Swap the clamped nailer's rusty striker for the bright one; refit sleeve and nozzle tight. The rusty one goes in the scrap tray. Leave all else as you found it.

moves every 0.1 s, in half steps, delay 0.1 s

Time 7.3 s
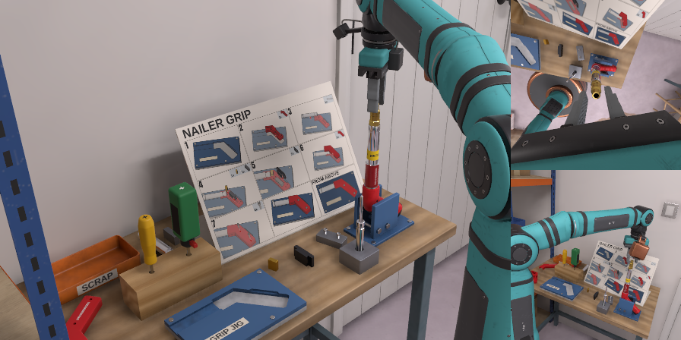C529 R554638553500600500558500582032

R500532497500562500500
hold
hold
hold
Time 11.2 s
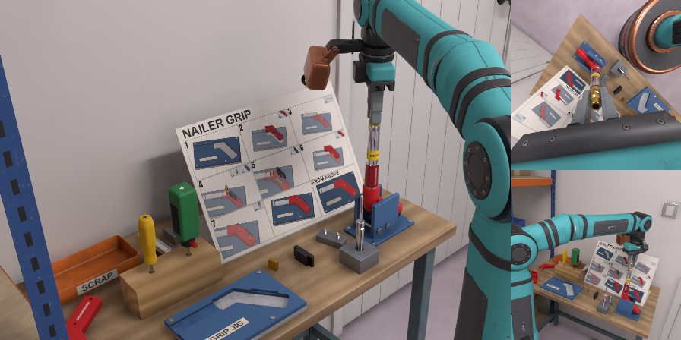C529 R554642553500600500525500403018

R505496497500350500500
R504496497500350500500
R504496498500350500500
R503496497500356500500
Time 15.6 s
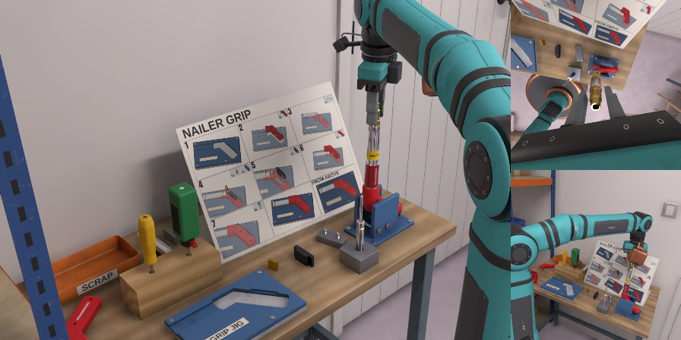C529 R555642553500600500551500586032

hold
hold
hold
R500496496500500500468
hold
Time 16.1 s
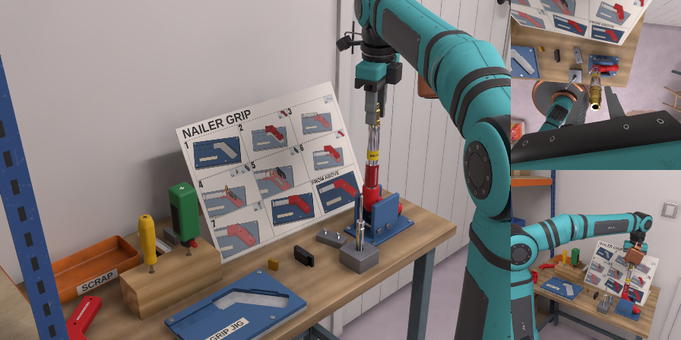C529 R555642553500600500554500584030

hold
hold
R501498497500494500500
R501498497500456500500
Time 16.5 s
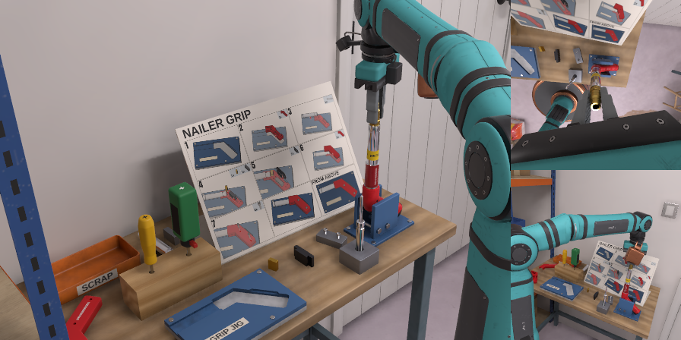C529 R555642553500600500554500584018

R501496497500412500500
R501496497501376502500
R501496497501358502500
R501496498500352502500
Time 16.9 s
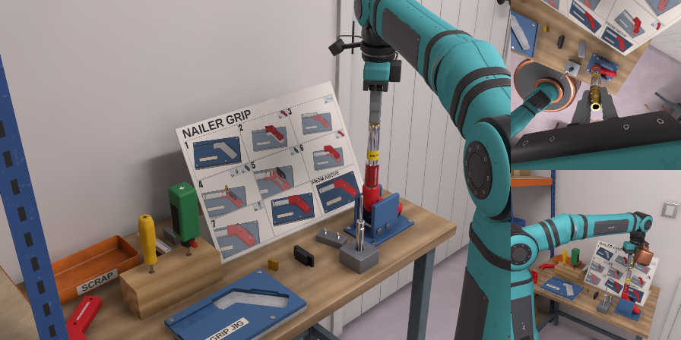C529 R555642553500600500504500600018

R500496496500350500500
R501496496500350500500
R500496496500348500500
R500496496500348500500
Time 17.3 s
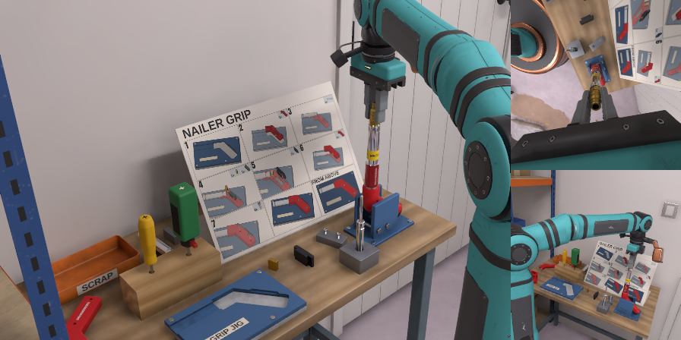C529 R554642553500600500431500572018

R501496496500348500500
R501496497500348500500
R500496496500350500500
R501496496500350500500
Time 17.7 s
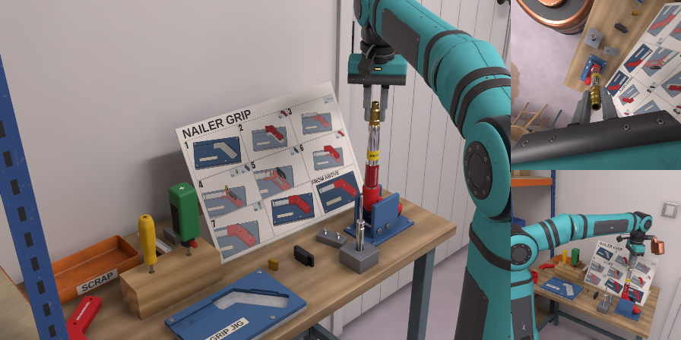C529 R554642553500600500400500490018

R502496496500350500500
R501496496500348500500
R502496496500348500500
R502496497500348500500
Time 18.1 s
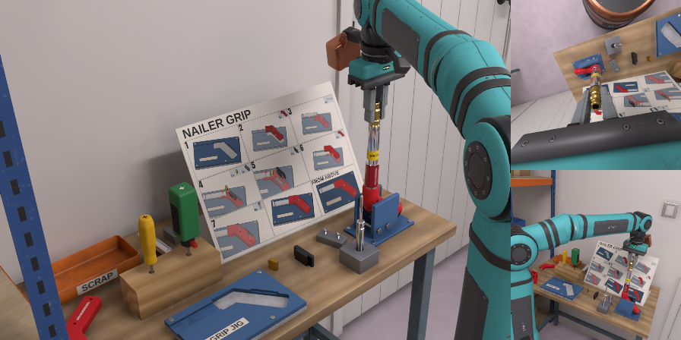C529 R554642553500600500430500428018

R501496496500348500500
R502496496500348500500
R503496497500348500500
R501496496500348500500
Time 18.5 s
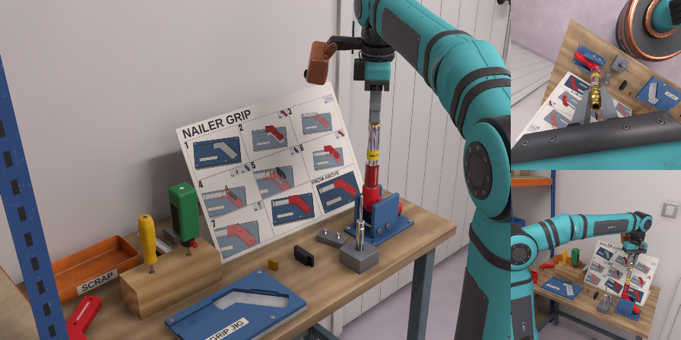C529 R554642553500600500504500400018

R502496496500350500500
R503496497500350500500
R502496496500350500500
R502496497500348500500
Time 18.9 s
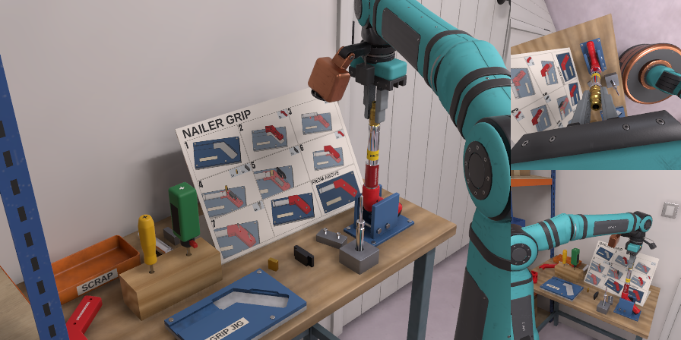C529 R554642553500600500575500433018

R503496497500356500500
R501498497500392500500
R501498497
hold
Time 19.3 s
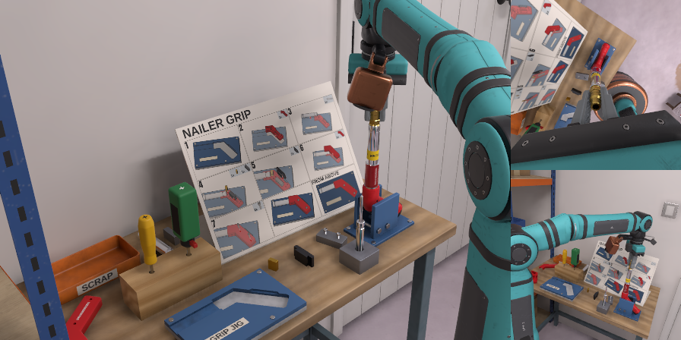C529 R554642553500600500600500491018

hold
hold
hold
R502498498500500500514
hold
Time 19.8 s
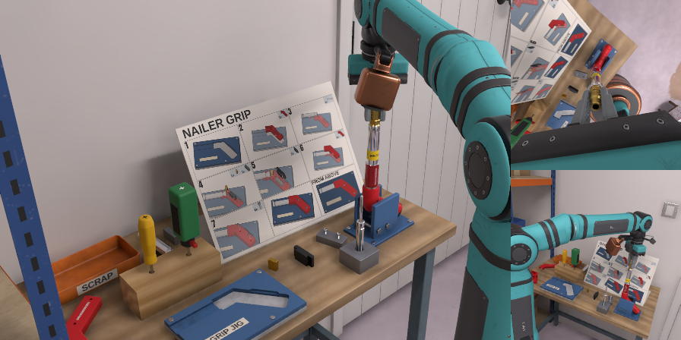C529 R554642553500600500600500494018

hold
hold
R500496496500506500500
R500496496500544500500
R500496498500588500500
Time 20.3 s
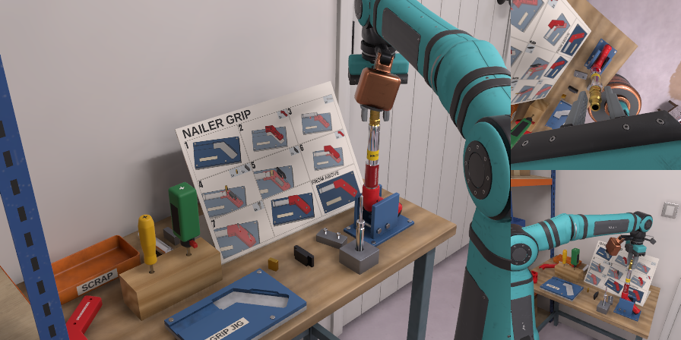C529 R555642553500600499599500490032

R500498498500624500500
R501498498500642500500
R501498497500648500500
R501498497500650500500
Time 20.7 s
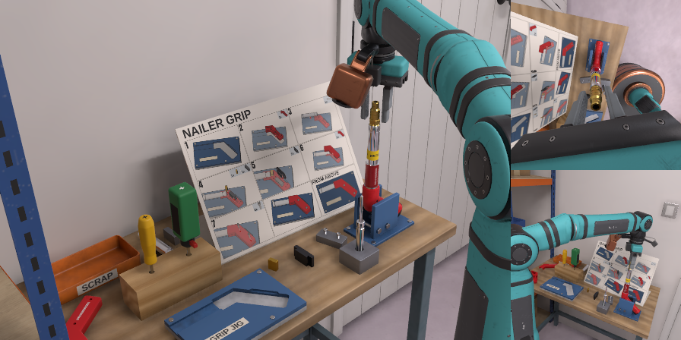C529 R554642553500600499570500429032

R500498497500652500500
R499498497500652500500
R501498496502652501500
R501496496502652500500
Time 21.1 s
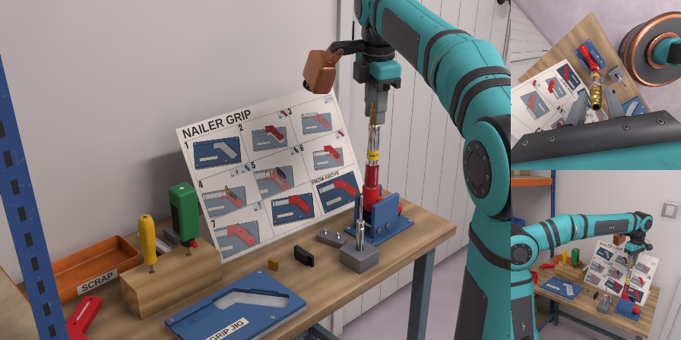C529 R554642553500600499497499400032

R502496496502652500500
R501496498500650500500
R501498497500650500500
R500498497500650500500
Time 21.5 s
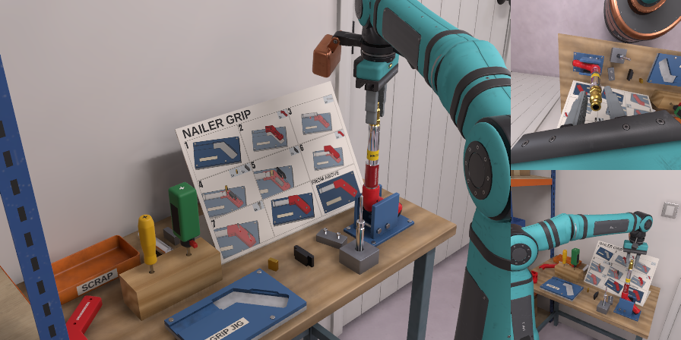C529 R555642553499600500433499425032

R500498497501652499500
R499498497501652498500
R501498498501652498500
R500498498500652500500
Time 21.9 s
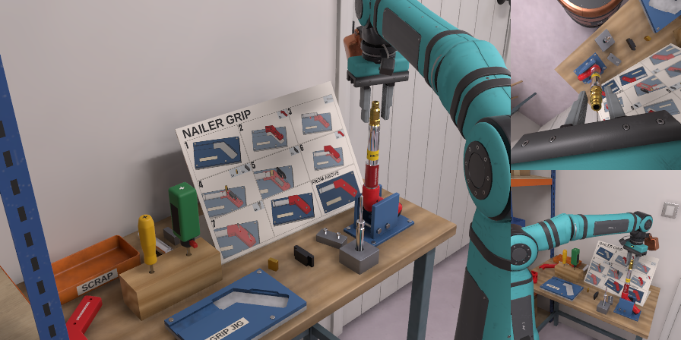C529 R554642553500600500400500496032

R500498498500652500500
R499496496500650500500
R500496496500650500500
R500496497500650500500
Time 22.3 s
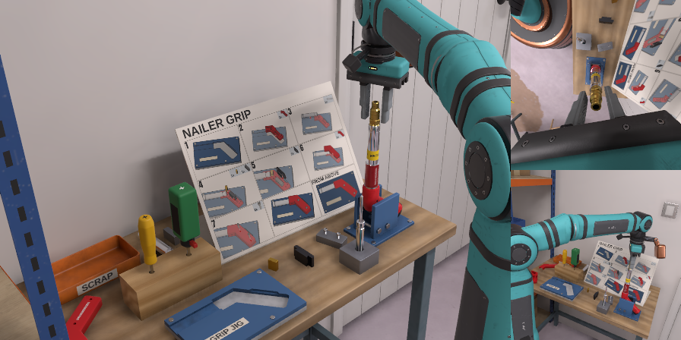C529 R554642553500600500435500576032

R501498498498652499500
R501498498498652499500
R501498498498652499500
R500498496500644500500
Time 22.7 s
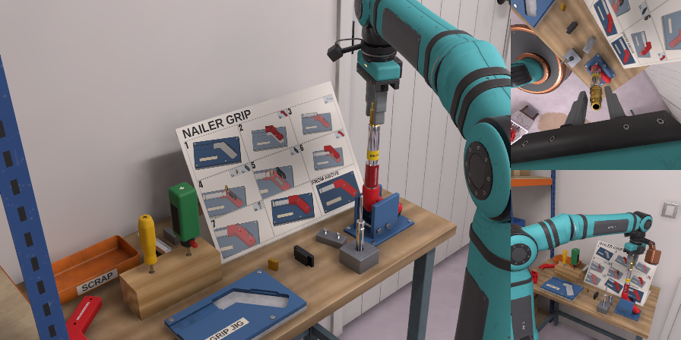C529 R554642553500600500500500600032

R500498496500606500500
R501498497500562500500
hold
hold
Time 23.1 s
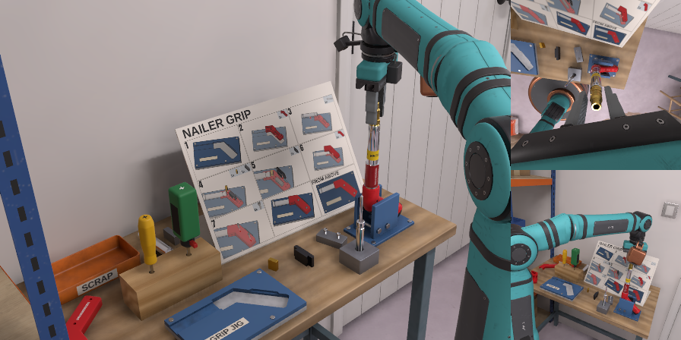C529 R554642553500600500553500585032

hold
hold
R501498497500500500468
hold
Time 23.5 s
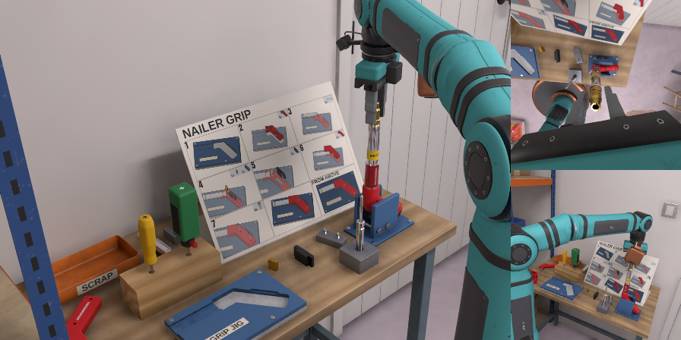C529 R555642553500600500554500584026

hold
hold
R501498497500494500500
R501496497500456500500
R501496497500412500500
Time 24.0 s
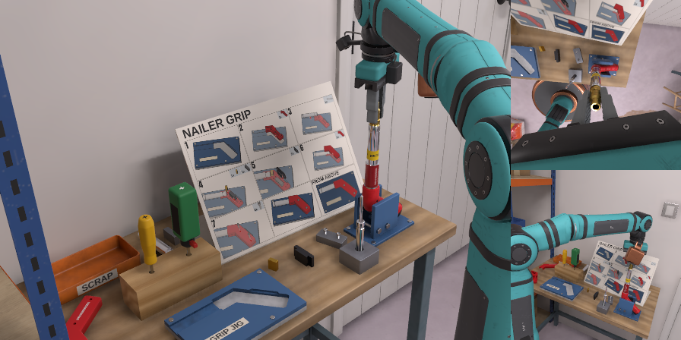C529 R555642553500600500546500589018

R501496497501376502500
R501496497501358502500
R499496496500352500500
R500496496500350500500
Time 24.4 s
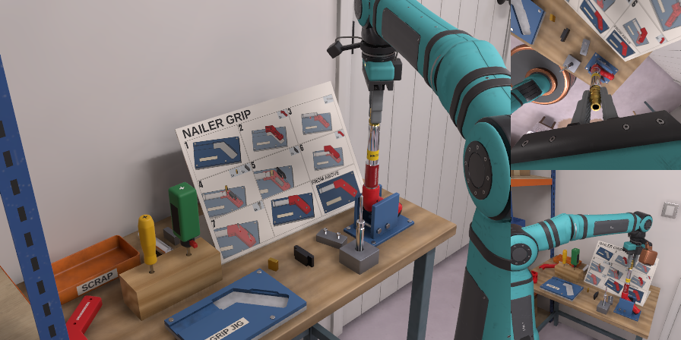C529 R555642553500600500484500599018

R501496496500350500500
R500496496500348500500
R500496496500348500500
R501496496500348500500
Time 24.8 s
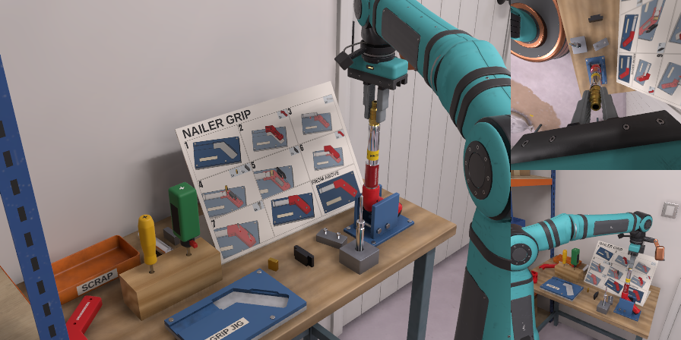C529 R554642553500600500418500557018

R499496496500348500500
R500496496500348500500
R501496496500348500500
R502496496500350500500
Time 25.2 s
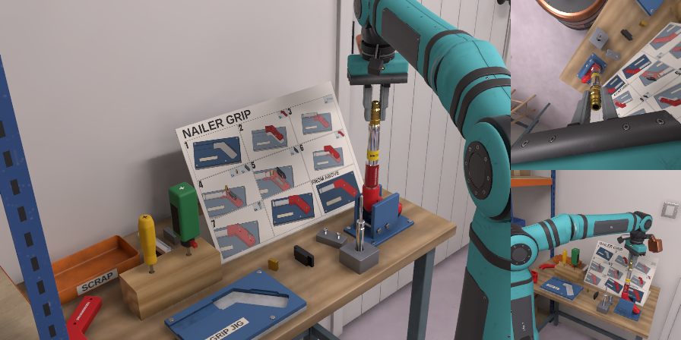C529 R554642553500600500402500480018

R501496496500350500500
R502496496500350500500
R501496496500348500500
R501496496500348500500
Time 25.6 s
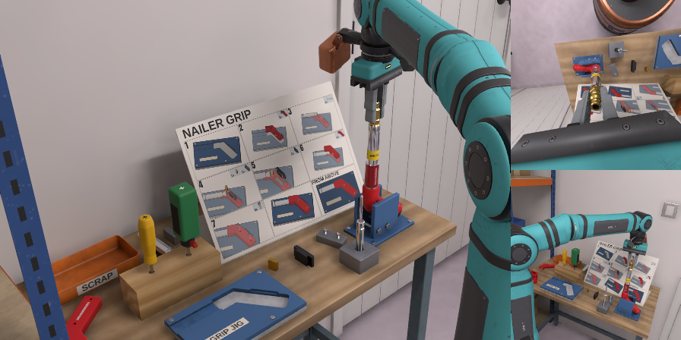C529 R554642553500600500446500416018

R502496496500348500500
R501496497500348500500
R501496496500348500500
R502496496500348500500
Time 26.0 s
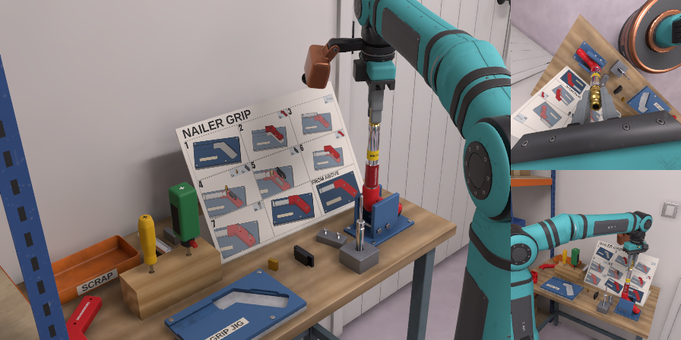C529 R554642553500600500534500406018

R503496497500350500500
R502496496500350500500
R502496497500350500500
R501496499500356500500
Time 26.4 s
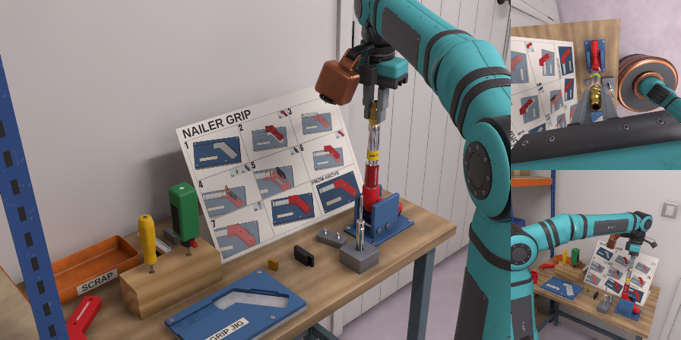C529 R554642553500600500591500458018

R501496497500392500500
hold
hold
hold
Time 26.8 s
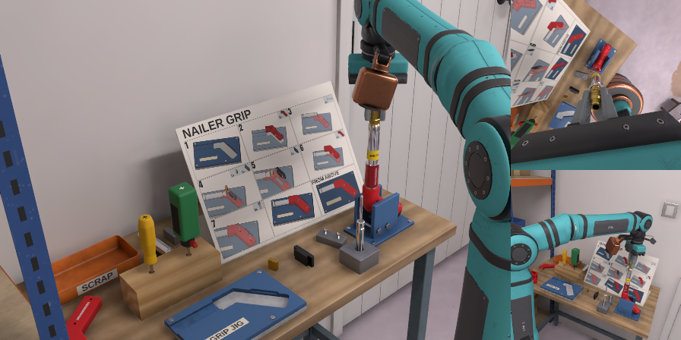C529 R554642553500600500600500493018

hold
hold
R502498498500500500514
hold
hold
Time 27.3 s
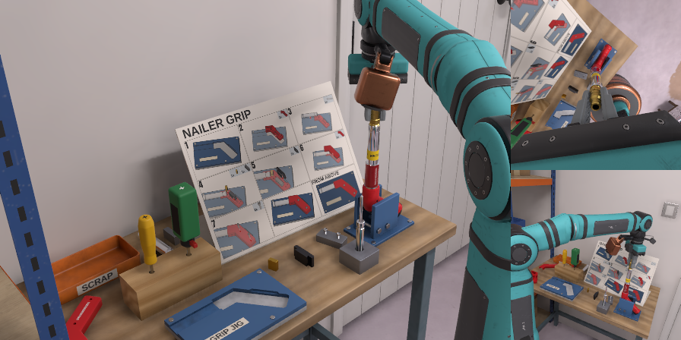C529 R554642553500600500600500494032

hold
R500498496500506500500
R500496496500544500500
R500496498500588500500
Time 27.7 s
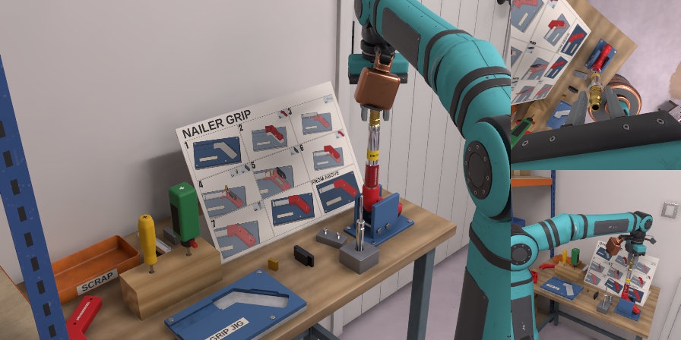C529 R554642553500600500599500490032

R500496498500624500500
R501498498500642500500
R501498497500648500500
R501498497500650500500
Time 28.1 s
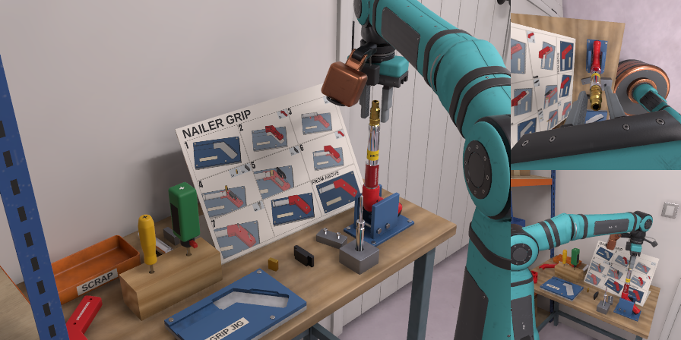C529 R554642553500600499563499422032

R500498497500652500500
R499498497502652501500
R501498496502652501500
R501498496502652500500
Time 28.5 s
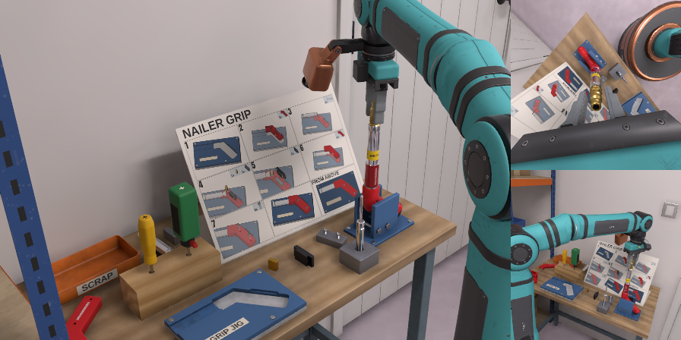C529 R554642553500600500487499401032

R502496498500650500500
R501496498500650500500
R501496497500650500500
R500498497500652500500
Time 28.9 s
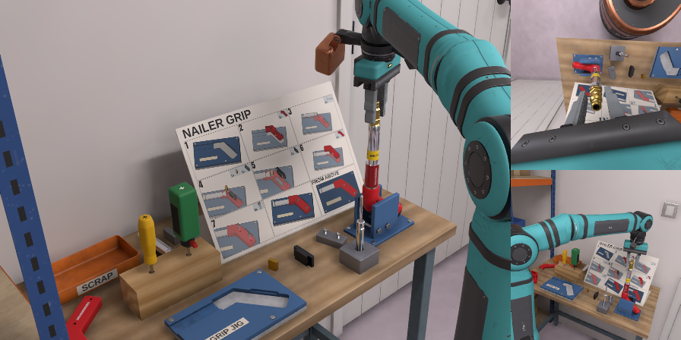C529 R555641553499600499426499432032

R500498497501652499500
R499498497501652498500
R501498496501652498500
R501496496500652500500
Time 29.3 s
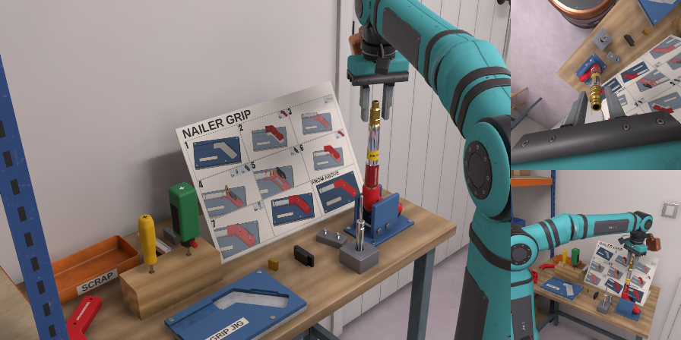C529 R554642553500600500401500517032

R500496498500652500500
R499496498500650500500
R501498497500650500500
R500498497499650498500
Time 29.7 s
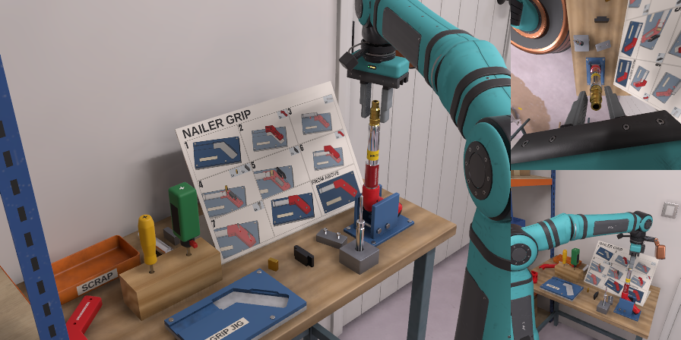C529 R554641553500600500443499582032

R500498497498652499500
R501498498498652499500
R501498498500652500500
R500498498500644500500
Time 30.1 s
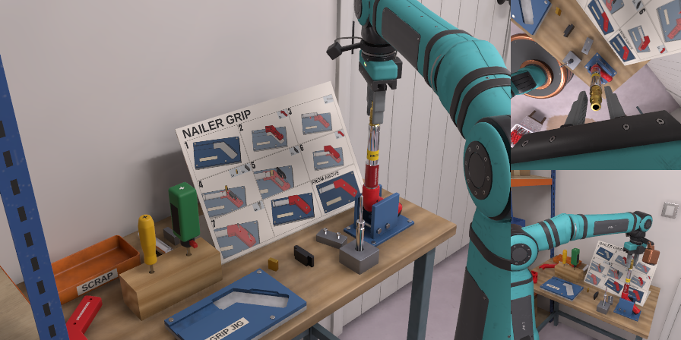C529 R554642553500600500511500599032

R500498496500606500500
R501498497500562500500
R501498497
hold
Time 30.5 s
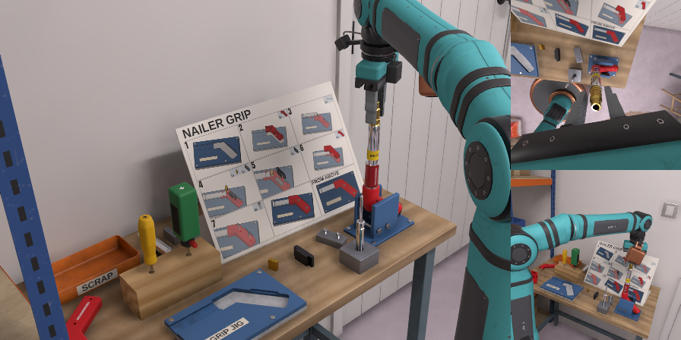C529 R554642553500600500554500584032

hold
hold
R501496497500500500468
hold
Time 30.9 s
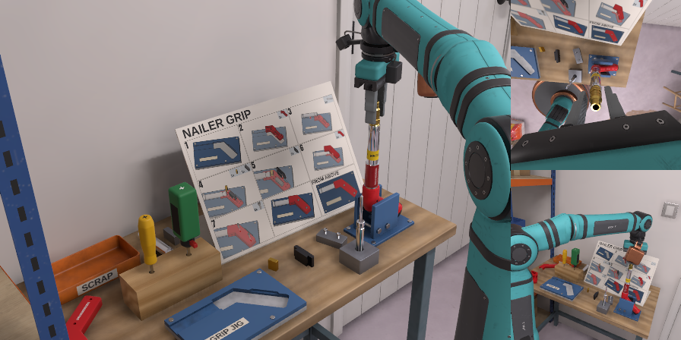C529 R554642553500600500554500584019

hold
hold
R501496497500494500500
R501496497500456500500
R501496497500412500500
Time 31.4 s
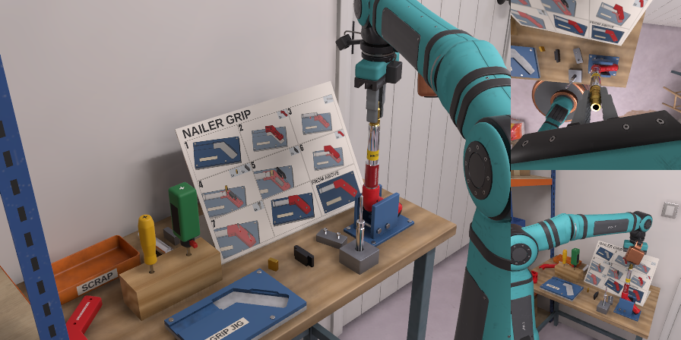C529 R554642553500600500546500589018

R501496497500376500500
R501496497500358500500
R501496498500352500500
R500496498500350500500
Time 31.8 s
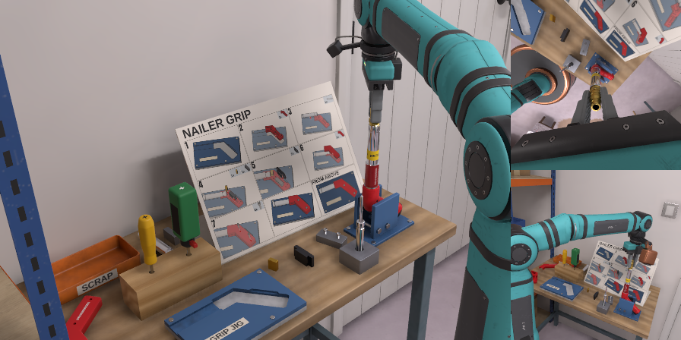C529 R554642553500600500474500597018

R501496496500350500500
R501496496500348500500
R500496496500348500500
R500496497500348500500
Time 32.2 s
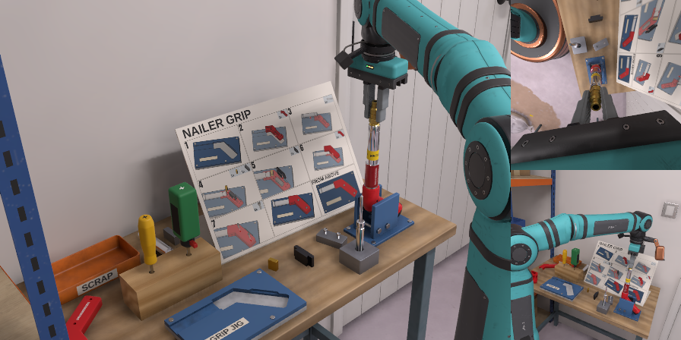C529 R554641553500600500418500557018

R501496497500348500500
R501496497500348500500
R502496498500348500500
R502496496500350500500
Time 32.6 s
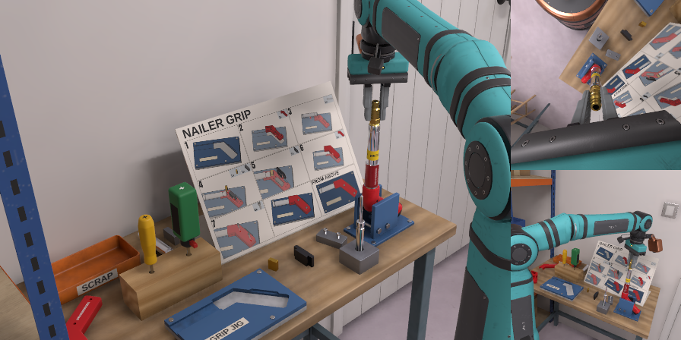C529 R554641553500600500405500470018

R501496496500350500500
R502496496500350500500
R502496497500348500500
R501496496500348500500
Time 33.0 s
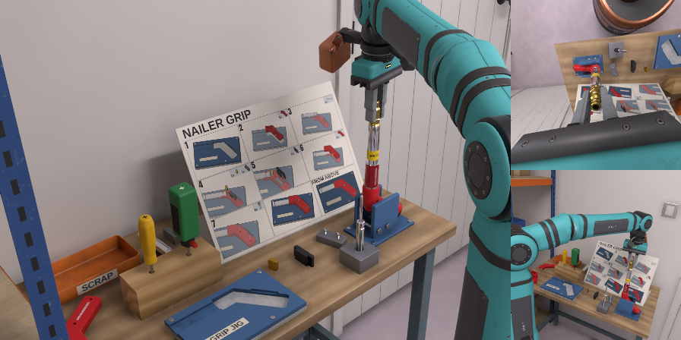C529 R554641553500600500446500416018

R501496497500348500500
R501496497500348500500
R502496498500348500500
R502496498500348500500
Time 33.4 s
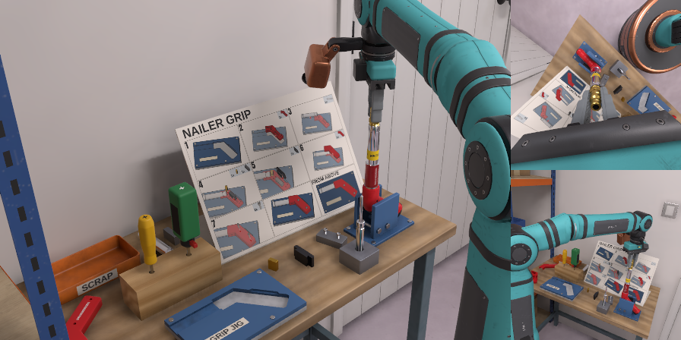C529 R554641553500600500524500403018

R500496498500350500500
R501496498500350500500
R501496498500348500500
R500496497500356500500
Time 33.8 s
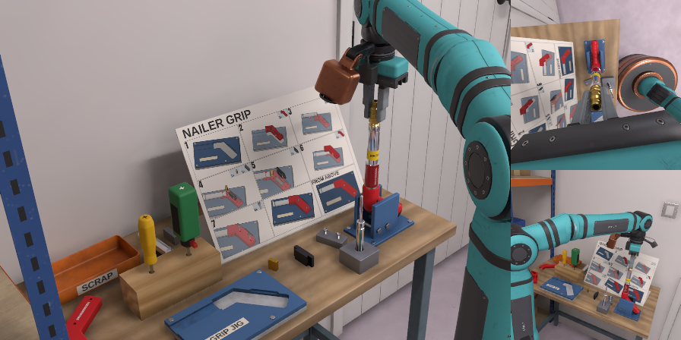C529 R554641553500600500591500459018

R501496497500392500500
hold
hold
hold
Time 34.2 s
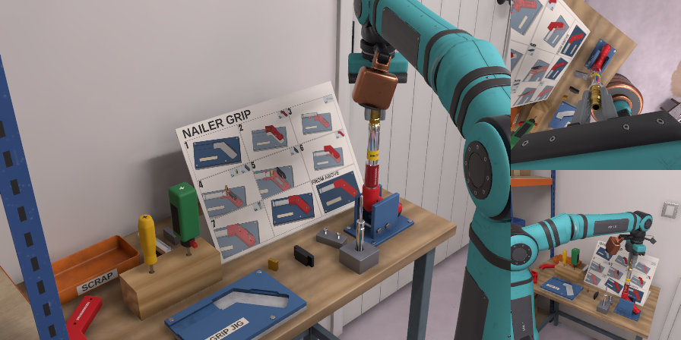C529 R554641553500600500600500493018

hold
hold
R502496498500500500514
hold
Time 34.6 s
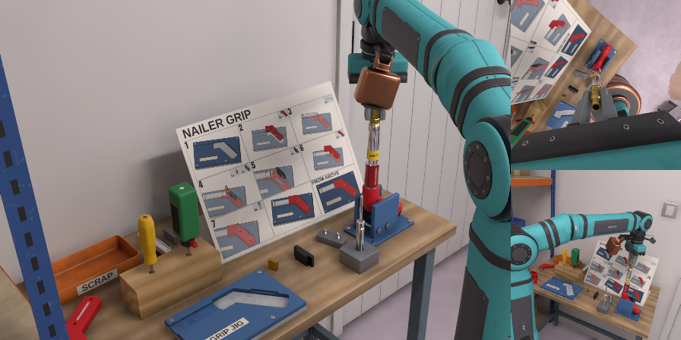C529 R554641553500600500600500494032

hold
hold
R500498496500506500500
R500498496500544500500
R500498496500588500500
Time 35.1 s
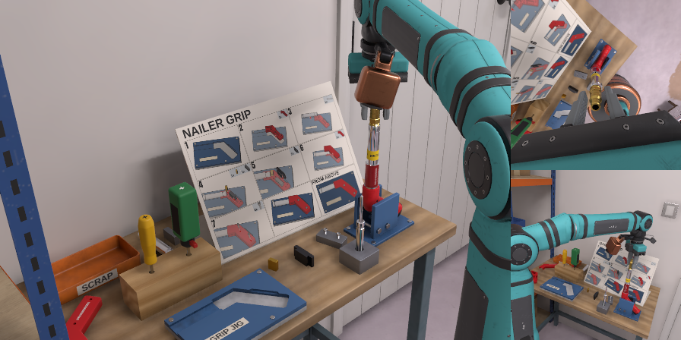C529 R554641553500600500599500490032

R500498498500624500500
R501498498500642500500
R501498497500648500500
R501498497501650502500
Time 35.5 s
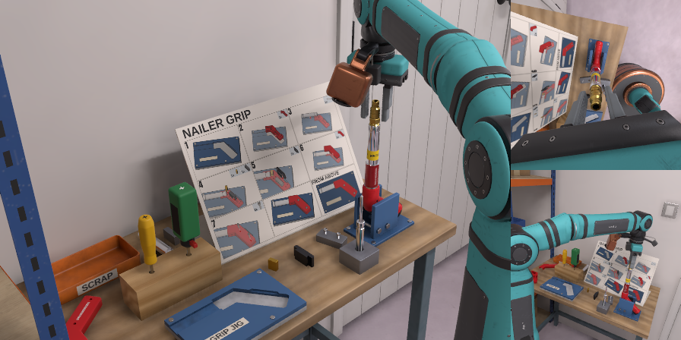C529 R554641553500600499570499429032

R500498497501652501500
R501498498502652501500
R501498496500652500500
R501498496500652500500
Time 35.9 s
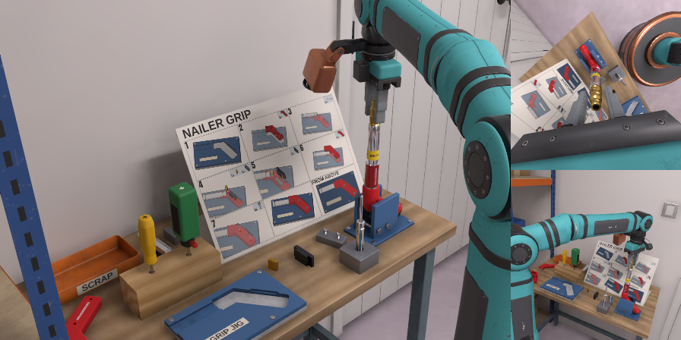C529 R554641553500600500508500400032

R500496496500652500500
R500496498500650500500
R501496497502650499500
R500498497502650499500
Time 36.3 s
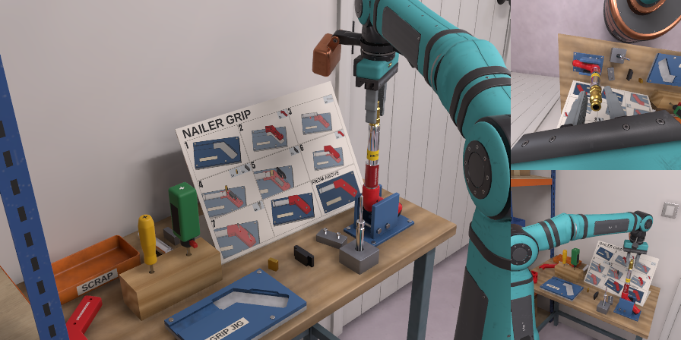C529 R554641553499600499426499432032

R500498497501652499500
R499498497500652500500
R501498498500652500500
R500498498500652500500
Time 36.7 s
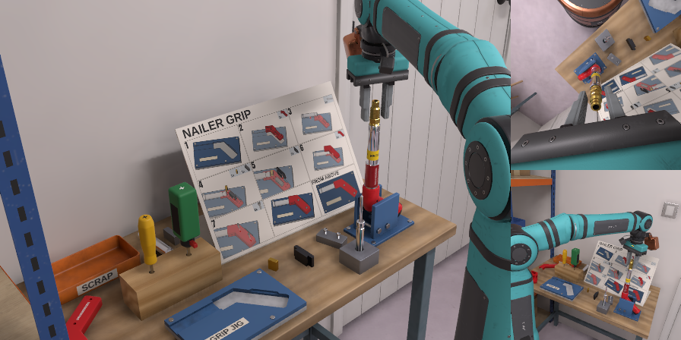C529 R554641553499600500400499507032

R502498496500652500500
R501496496500652500500
R501496497499650498500
R500496497499650498500
